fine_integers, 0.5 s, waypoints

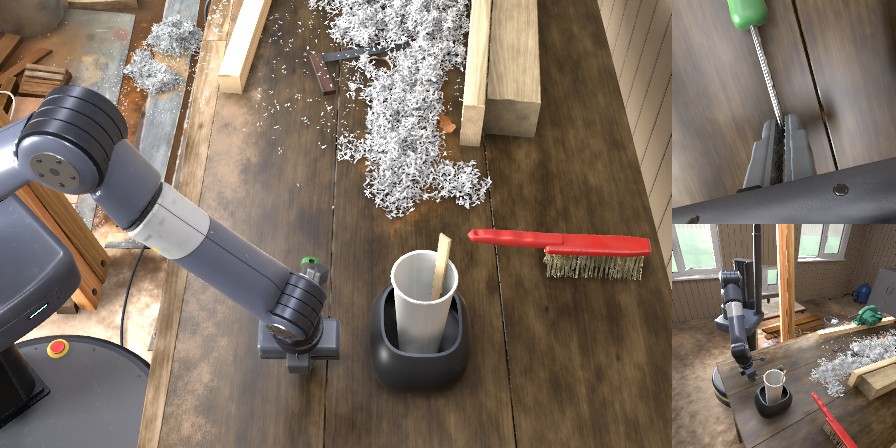R 482 337 15, -17 17 -97, 71 71 0, 6. Camera 1046 -87 1165, -48 42 -77, 69 73 -3
48201,33686,1523,-11117,-26913,-1331,604

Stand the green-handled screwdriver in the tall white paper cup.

48082,33729,2710,-11115,-26921,-1343,9
